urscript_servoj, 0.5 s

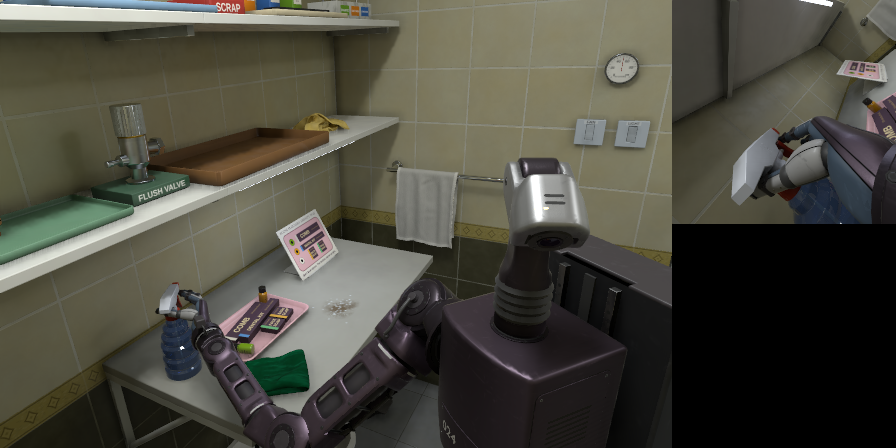R joints 48 0 72 86 31 -1 13, 472 -616 1022, 80 -59 13, -60 -79 11, 71, tips 23 4 107, 23 77 108, 4 99 104, -12 98 99, -23 56 92. Torso joints 641. Base. Camera 429 375 1564, -32 -87 -37, -93 36 -4
servoj([0.8366, 0.0036, 1.2647, 1.5008, 0.5335, -0.0234, 0.2263])
rq_move(29)
set_thumb([0.023, 0.004, 0.107])
set_index([0.023, 0.077, 0.108])
set_middle([0.004, 0.099, 0.104])
set_ring([-0.012, 0.098, 0.099])
set_little([-0.023, 0.056, 0.092])
set_torso([0.641])
set_base([0.000, 0.000, 0.0000])

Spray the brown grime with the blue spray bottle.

servoj([0.8335, 0.0009, 1.2641, 1.5003, 0.5346, -0.0206, 0.2270])
rq_move(0)
set_thumb([0.015, 0.002, 0.105])
set_index([0.023, 0.095, 0.102])
set_middle([0.003, 0.103, 0.102])
set_ring([-0.012, 0.102, 0.097])
set_little([-0.025, 0.089, 0.085])
set_base([0.000, 0.000, 0.0002])
